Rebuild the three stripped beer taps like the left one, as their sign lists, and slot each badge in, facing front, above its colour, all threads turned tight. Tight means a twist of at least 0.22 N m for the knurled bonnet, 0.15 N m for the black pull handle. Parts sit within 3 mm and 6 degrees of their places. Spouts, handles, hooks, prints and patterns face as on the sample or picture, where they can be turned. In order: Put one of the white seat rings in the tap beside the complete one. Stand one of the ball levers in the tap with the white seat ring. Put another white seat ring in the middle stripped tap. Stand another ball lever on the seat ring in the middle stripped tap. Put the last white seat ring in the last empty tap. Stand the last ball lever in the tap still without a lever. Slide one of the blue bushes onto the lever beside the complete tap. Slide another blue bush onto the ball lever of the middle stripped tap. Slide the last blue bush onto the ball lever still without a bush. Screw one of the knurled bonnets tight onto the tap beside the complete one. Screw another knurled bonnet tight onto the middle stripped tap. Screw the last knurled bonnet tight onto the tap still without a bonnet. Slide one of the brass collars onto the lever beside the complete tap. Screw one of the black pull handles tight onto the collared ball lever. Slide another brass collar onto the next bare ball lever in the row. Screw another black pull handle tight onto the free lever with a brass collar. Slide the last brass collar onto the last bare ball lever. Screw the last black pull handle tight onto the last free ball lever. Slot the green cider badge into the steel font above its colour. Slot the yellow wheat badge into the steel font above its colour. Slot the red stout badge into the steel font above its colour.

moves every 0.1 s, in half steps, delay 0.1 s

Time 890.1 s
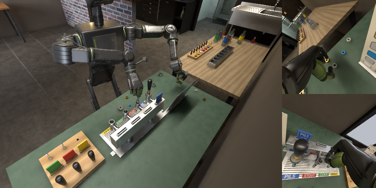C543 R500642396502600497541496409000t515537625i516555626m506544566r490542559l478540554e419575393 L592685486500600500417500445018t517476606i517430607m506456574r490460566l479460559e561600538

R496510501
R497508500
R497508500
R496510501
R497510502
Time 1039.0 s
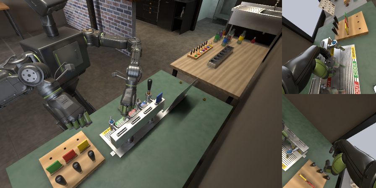C543 R446613326500600500585500448015t517526606i517568608m506543574r490541566l478539559e358592317 L484655381500600500517500599049t516485625i523421626m507422626r490458560l478460555e493602479

L500500503500418500500r500502503l500499503e493554491
L501498504500404500500r500500502l500500502e485564468
L501498504501392502500t500494500i500506500m500506500r500500502
L500498503500386500500
L498498501500388500500i500506499m500506499
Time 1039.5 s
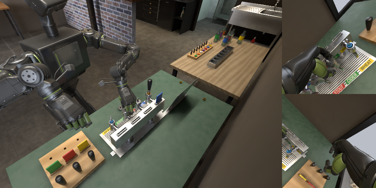C543 R446613326500600500585500448015t517526606i517568608m506543574r490541566l478539559e358592317 L484655381499600500438499579046t515484625i524423626m507423626r490460565l478461559e490613474

L498500501503388500500i500506499m500507499e463504404
L498498504503422500500t500499500i500505500
L500498503502508499500i500499500m500502500e504486502
L501498504502580499500t501492499i499501500m499503499
L502496506499608498500t501485497i499504499m499505498r500499498l501499498
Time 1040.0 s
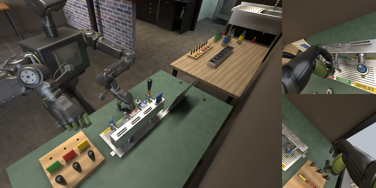C543 R446613326500600500585500448015t517526606i517568608m506543574r490541566l478539559e358592317 L484655380500600500406500534037t515482625i524429625m507430626r490460566l478461560e487612464

L501498504499610498500t501480495i499508498m500507497r500500497
L501498502500604500500r500500497l501500497e518490565
L501496502500598500500t498482496i499510498m500509497r500500497l501500497
L501496502497592500500r500500497
L500496503497588500500r500500497l500500498
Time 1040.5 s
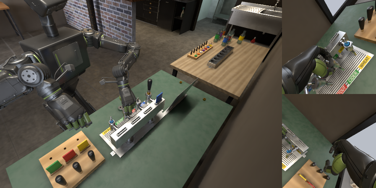C543 R446613326500600500585500448015t517526606i517568608m506543574r490541566l478539559e358592317 L484655380500600501466499594033t517478624i524429625m506430625r490460562l479461556e492611478

L501496504498584501500r500500497l500500498
L501496504498584501500
L501496504498586501500t499485496r500500498l500500498
L499496506500592500500t500493499i499504499m500504499r500499500l500500499
L499498506500600500500t500501500i500499500m500499500r500500501l500500501
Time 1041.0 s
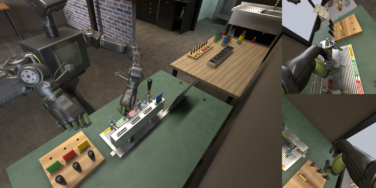C543 R446613326500600500585500447015t517526606i517568608m506543574r490541566l478539559e358592317 L484655380500600500543500590033t515477624i524428625m506430625r491460558l479460553e491613475

L498496504498552501500t500503500i500498500m500498500
L498496504500468503500t500505500i500497500m500497500e508496527
L499496506500416500500t500507500i500493500m500493500r500500502l500500502
L499496506500410500500t500505500i500495500l501501502
L500498503500416500500i500498500r500500502l501501503
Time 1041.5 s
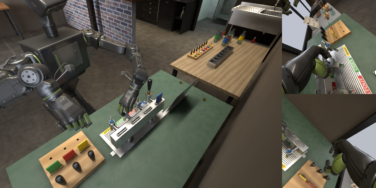C543 R446613326500600500585500448015t517526606i517568608m506543574r490541566l478539559e358592317 L484655380501600500552499585044t515482625i524423626m506424626r491460560l479460554e490612474

L499500498501416502500i500501500m500500499r500500502e503504523
L497498500500416503500l500500502e492538503
L500498503500410500500r499500502e481568489
L502500503500400500500r499500502l500500502e474566464
L501500504500390500500t500495500i500505500m500504501r500500503
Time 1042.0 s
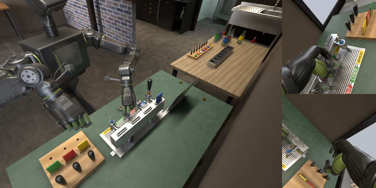C543 R446613326500600500585500448015t517526606i517568608m506543574r490541566l478539559e357592317 L484655380500600500476500597048t515485624i524422626m506422625r490460563l479461558e490618478

L500498503501388502500
L497498502503388500500t500495500i500506500m500505500
L497500502503388500500t500495500i500506500m500506500e473476407
L497500502503404500500t500501500i500506500m500506500e482452422
L498496504503446498500i499500500m500505500
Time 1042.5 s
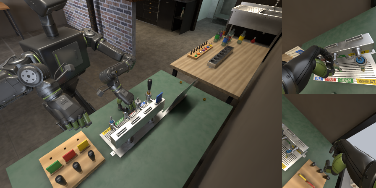C543 R446613326500600500585500448015t517526606i517568608m506543574r490541566l478539559e358592317 L484655380499600499404499528037t515480625i524428626m506428625r491460566l479461559e483622460

L498496504502482499500t501496499i499502499m500501499
L499498506t501489498i499505498m500504498r500499499l500499499e499494496
Lt501483497i499509498m500507497r500500497l500500497e500494497
Ll501500497
L500496503500514500500r500500497l501499497e509486508
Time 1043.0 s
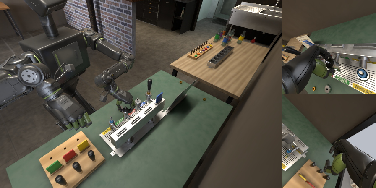C543 R446613326500600500585500448015t517526606i517568608m506543574r490541566l478539559e358592317 L484655380500600500400500505034t515480624i524430625m506431625r491460564l479461557e482618454

L501496502500554500500t500488498i499507499m500505499r500500497l501499497e531468547
L501498502500592500500t500486497i499508498
L501496504500608500500t501487498i499507499r499500497l500500498
L501496504497610500500t501485497i499508498m500506498l500500498
L500498503497606500500t500483497i499510498m500507498r500499497
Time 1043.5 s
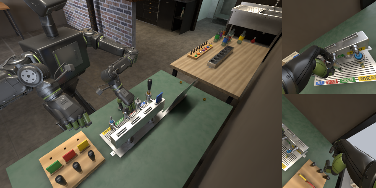C543 R446613326500600500585500448015t517526606i517568608m506543574r490541566l478539559e358592317 L484655380500600501419499559034t515480624i524430625m506431625r490460560l479460554e489613468

L500496503497602500500t499483496m500507497r500499498l500499498
L500496503497596500500i499511497m500508497
L500496503498590501500r500499499
L501496504498588501500l500499499
L499496506497586500500
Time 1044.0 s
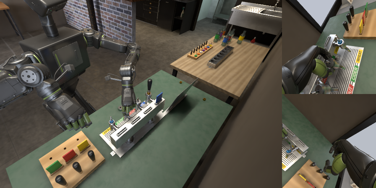C543 R446613326500600500585500448015t517526606i517568608m506543574r490541566l478539559e357592317 L484655380500600501499499600033t515478624i524429625m506430625r490459557l479459551e491613479

L499496506497586500500t500487497i498510498m500507498r499499499
L499496506500594500500t500495499i499505499m500503499r500499500
L497496505500600500500t500501500i500499500m500500499r500501500l500501501
L497496505498544501500t500503500i500498500m500498500r500501501
L499496506501458502500t500505500i500496500m500497500e510498535
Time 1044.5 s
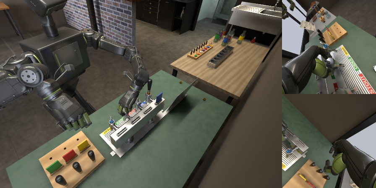C543 R446613326500600500585500448015t517526606i517568608m506543574r490541566l478539559e358592317 L484655380501600500574499567036t515478624i524427626m506428626r490458557l478459551e488614466

L501498507501414502500t500507500i500494500m500493500r500500503l500500502
L499498506500408500500t500504500m500493499r500501504l501502503
L498498501500412500500l501501505
L499498498500414500500i499500500m500499500r500499504l500501503e500514520
L497500500498412501500m500501500r500499504l500500502e488550501
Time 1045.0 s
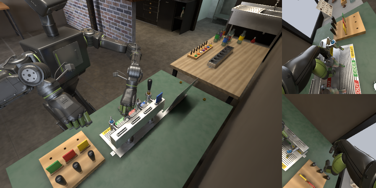C543 R446613326500600500585500448015t517526606i517568608m506543574r490541566l478539559e357592317 L484655381501600501513499599049t515485624i524421626m506420625r490460561l479461556e491614479

L500500503500404500500r500500504l500500502e475576481
L501498504501394502500m500501500e471562457
L501498504501390502500t500495500i500506499m500504500l501500502
L500498503502388499500
L496500501503388500500i500505500m500504500e475488413
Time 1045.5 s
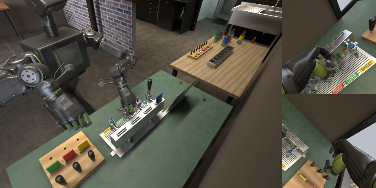C543 R446613326500600500585500448015t517526606i517568608m506543574r490541566l478539559e357592317 L484655381499600500434500576046t515484624i523423625m506422625r490460566l479461558e486626472

L496500501503390500500t500496500i500504500m500504500l500500501e481454411
L500496503502438499500t500501500i500504500m500504500
L501496504502526499500i500504500m500504500e517478522
L502498506500588500500i500499500m500504500
L502498506500610500500m500504500e536484588
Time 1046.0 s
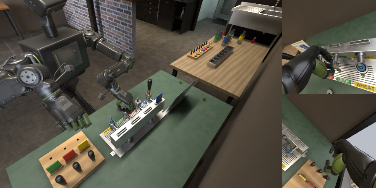C543 R446613325500600500585500447015t517526606i517568608m506543574r490541566l478539559e358592317 L484655380500600500404500528038t515482624i524429625m506429625r490460566l479461560e484620460

L501498504500610500500m500504500
L498496501499606498500t500497500i500502500m501500500
L494496499497602500500t501490499i500506499m500502499r500500498l500500498
L494496499498596501500t501484497i499509498m500505497r500500497l501500497
L497498502498592501500t501485497i499510498m500507497
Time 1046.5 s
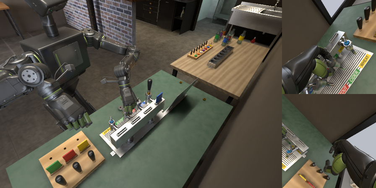C543 R447613326500600500585500448015t517526606i517568608m506543574r490541566l478539559e357592317 L484655380500600501470500595035t515479624i524427625m506431625r490460565l479461559e490617478

L495496504498592501500t502485497i499511498m500509498r500500497l501499497
L494496505498592501500i499512498r500500497
L494496505498594501500t501492499i499507499m500506499r500500499l500500499
L493498508498602501500t500499500i500502500m500501499r500500501l500501501
L493498508500580503500t501502500i500499500m500499499r500500502
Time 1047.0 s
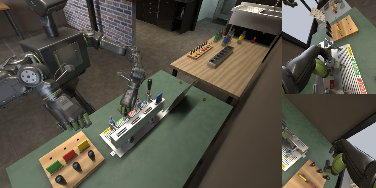C543 R446613326500600500585500447015t517526606i517568608m506543574r490541566l478539559e357592317 L484655380501600500560499580033t514477624i524427626m506430626r491460561l479460555e488616468

L496498508500502503500t501504500i500497500m500497499l500500501e500496497
L498496507500432500500t501506500i500495500m501493500r500500501l500500501e516502556
L501496507500406500500t501506500m501492500r500500502l500500502
L500498503501408502500t501504500
L498500501501410502500m500498500r500500502l500500502e499520528
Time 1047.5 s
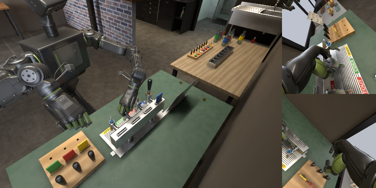C543 R446613327500600500585500448015t517526606i517568608m506543574r490541566l478539559e358592317 L484655381501600500543500590046t514483624i524422626m506423625r491460564l479461557e490616475

L497500500500410500500m500501500e485556507
L498500501500404500500m500501500e472576484
L501498502501396502500e470560462
L501498504501390502500t500495500i500506499m500505500r499500501
L501498504500388500500
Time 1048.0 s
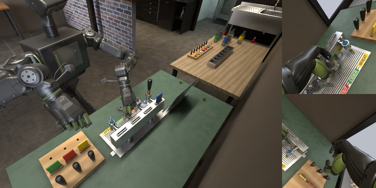C543 R446613326500600500585500448015t517526606i517568608m506543574r490541566l478539559e357592317 L484655380500600500457499590048t515485624i524421626m506422625r491460565l479461559e486628475

L497500502502388499500i500505500m500505500e477488419
L496500501503388500500t500496500i500504500m500505500e485452413
L500496503503416500500t500502500i500504500m500505500e495436432
L501496504502500499500t500502500i500505500m500505500
L502498506502574499500t501496500i499501500m500501500e534478560
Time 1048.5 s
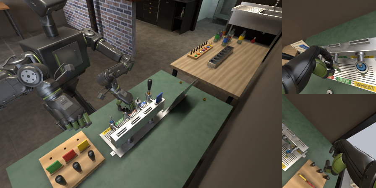C543 R446613326500600500585500448015t517526606i517568608m506543574r490541566l478539559e358592317 L484655380500600499401500516037t515481624i524429625m506429625r490460566l479461559e481622457

L502498506500606500500t501488498i499503499m500503498r500499498l500500498
L501496504500610500500t501482496i499507498m500506497r500500497l501500497
L498496501499606498500t500483497i499509498e520486568
L498496501497602500500i499512498m500507498r500500497l501499497
L498496501498598501500t499485497r500500497
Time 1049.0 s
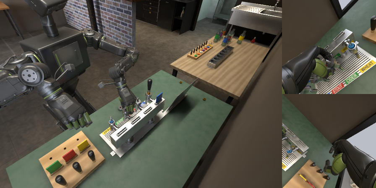C543 R446613326500600500585500448015t517526606i517568608m506543574r490541566l478539559e358592317 L484656381500600501449499586033t516478624i524428625m506431624r490460564l479461557e489618475

L497496502498592501500i499512497m500508498l500499498
L498496504498590501500t500493499i499506499m500504499
L497496505498590501500t501500500i499500500m500501500r500500502l500501501
L497496505498584501500t501503500i500498500m500498500r500500502l500500501
L497496505498554501500t501505500i500497500m500497500l500500501
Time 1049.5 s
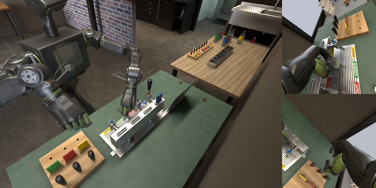C543 R446613326500600500585500447015t517526606i517568608m506543574r490541566l478539559e357592317 L484656380500600500532500595035t515478624i524427626m506429625r490460561l479460555e490616476

L497496505498520501500t500507500i500495499m500494499r500500501l500500502
Lt500504500m500494499r500500502l501501502
Li500498500r500500502l501501503
L498498501500494500500m500498500r500500502
L500498500503462500500m500500501
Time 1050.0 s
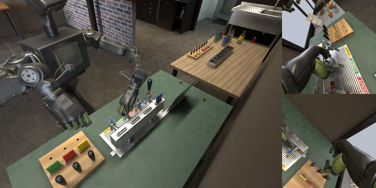C543 R446613326500600500585500448015t517526606i517568608m506543574r490541566l478539559e357592317 L484655381500600499553501585048t515484624i524421625m506422625r490460564l479461558e489617473

L501500502503430500500r500500501l500500501
L499498506500414500500e502518532
L498498504500408500500e486554511
L500498503500402500500e471576482
L501498502500394500500e468562462
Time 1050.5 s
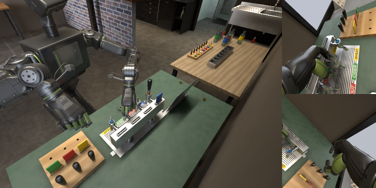C543 R446613326500600500585500448015t517526606i517568608m506543574r490541566l478539559e358592317 L484656381500600501495499600048t515484624i524422626m506422625r490460566l479461559e489622479

L500500503501388502500t500495500i500506500m500505500
L498498501501388502500
L497500502503388500500i500506500m500505500e476490417
L494500502503388500500t500501500i500506500m500505500e486452414
L497496502503416498500i500506500m500505500e497438434
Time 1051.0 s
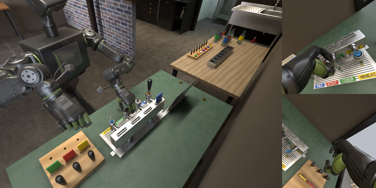C543 R446613326500600500585500448015t517526606i517568608m506543574r490541566l478539559e358592317 L484656380499600499412499548039t515481624i524427626m506426625r490460566l479461559e481630464

L502496503503500498500i500501500m500505500e518454501
L502498506502576499500t500496500i499504499m500502499e537476563
L501496507498606501500t500488498i499506498m500504498r500499498l500499498
L499496506498610501500t500482497i499509498m500505498r500500497l501500497
L498496501499608498500t500483497i499511497m500506498r500500497l501499497
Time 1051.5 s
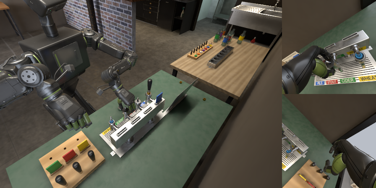C543 R446613326500600500585500448015t517526606i517568608m506543574r490541566l478539559e358592317 L484656381500600501419499559035t516480624i524430626m506432625r490460565l478461559e487620468

L497496500497604500500i498514497m500507498r500500497l501499498e514488550
L497496502498598501500m500508498r500500497l501500498
L497496502498592501500r500500497l500500498
L497496505498590501500i499515496r500500497l500500498
L497496505498590501500
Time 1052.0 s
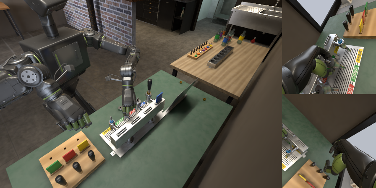C543 R446613326500600500585500447015t517526606i517568608m506543574r490541566l478539559e357592317 L484656380500600501499499600033t515478624i524429626m506431625r490460561l479460555e490617479

L495496507498592501500t501489498i499511498m500506498l500500499
L496496508498600501500t501496499i499504499m500502499r500500501
L496496508498596501500t501501500i499499500m500499500l500500501
L496496508498528501500t502504500i499497500m500498500
L498496507500446500500t502506500i500496500m500497500e513504546
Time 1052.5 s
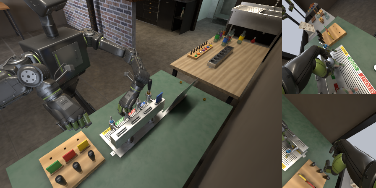C543 R446613326500600500585500448015t517526606i517568608m506543574r490541566l478539559e357592317 L484656380501600500575499566035t513478624i524427626m506429626r490460560l479460553e487616465

L501498507500410500500t502508500i500493499m500492499r500500502l500500502
L501496504498406501500t500504500i500496499m500493499r500499503
L498498501500408503500m500495499r500500504e502516534
L499500498501408502500i500501500m500499500r500500503l500500502e486548508
L500500500501404502500m500502500e472574487
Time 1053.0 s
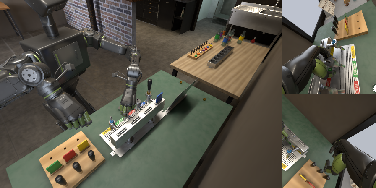C543 R446613327500600500585500448015t517526606i517568608m506543574r490541566l478539559e358592317 L484656381500600500516500599050t515485624i524421625m506420625r490460563l478460556e490618478

L500500503500394500500r500500502l500500502e467568467
L501498504500388500500t500495500i500505500m500505500l501501503
L498498504500388500500m500505500l501501502
L497498502503388500500i500505500m500505500e481484421
L496500501503388500500t500496500i500505500m500505500e490448416
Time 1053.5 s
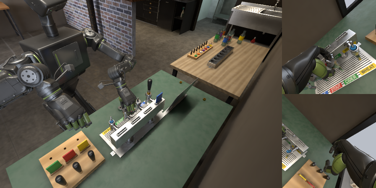C543 R446613326500600500585500448015t517526606i517568608m506543574r490541566l478539559e358592317 L484656380499600499427500568042t515482624i524425625m506425625r490460566l479461559e482631469

L498496501502404499500i500505500m500505500e498426426
L500496503502482499500t500501500i500502500m500504500e520430487
L502496503502564499500t501499500m501500500e539454553
L503496508500602500500t501492499i499503499m500502499r500500499l500500499
L501498507500612500500t501484497i499506498m500504498r500500497l500500497
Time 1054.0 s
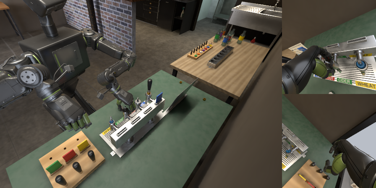C543 R446613326500600500585500448015t517526606i517568608m506543574r490541566l478539559e358592317 L484656380500600500407500537037t515482624i524429625m506430625r490460566l479461560e486617462

L500496503500610500500t500481496i499509498m499507498l501500497
L500496500499604498500t499484497i499511498r500500497
L498496501497596500500i499512498m500508498r500500497l501499497
L500496503498590501500
L498496504498588501500t500490498i499508498m500505498l500500499
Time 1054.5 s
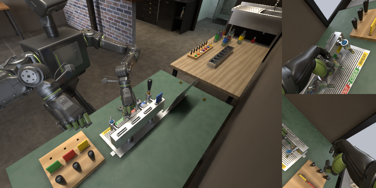C543 R446613326500600500585500448015t517526606i517568608m506543574r490541566l478539559e358592317 L484656380500600501479499598034t515478624i524428626m506430625r491460562l480461556e491615479

L498496504498590501500t501498500i500502500m500502500r500500501l500501501
L498496504498588501500t501502500i500499500m500499500r500500502
L497496505498536501500t500504500i500497500m500497500l500500502
L498498504498466501500t500507500i500495500m500494500
L499498506500424500500i500495500m500493500r500500502l500500502e503508530
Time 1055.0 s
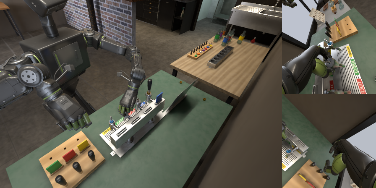C543 R446613326500600500585500448015t517526606i517568608m506543574r490541566l478539559e358592317 L484656380500600500544500590038t515480624i524426626m506428625r491460563l479461556e490616475

L499498506500412500500t500503500i500498500m500496500e491538515
L498500501500408500500r499500502l500500502e477568493
L500500500501400502500e470568468
L500500500501392502500t500495500i500505500m500504500r500500501l500500502
L500498503500388500500i500506500m500505500r500500501
